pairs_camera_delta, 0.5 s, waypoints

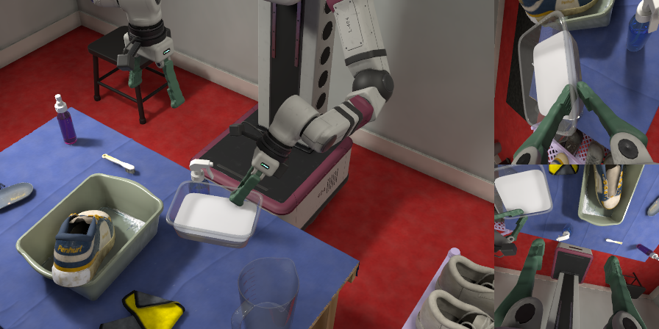R -180 -147 1142, 1 73 68, -80 -40 45, 100. L -18 67 1191, -54 76 35, 9 -36 93, 3. Camera 1075, -1 -73 -68

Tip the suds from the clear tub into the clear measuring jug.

R: position x=+0 y=+0 z=+0 | L: position x=+21 y=+32 z=-29 rotation rx=+2.4 ry=-6.2 rz=-2.2 grip=-3
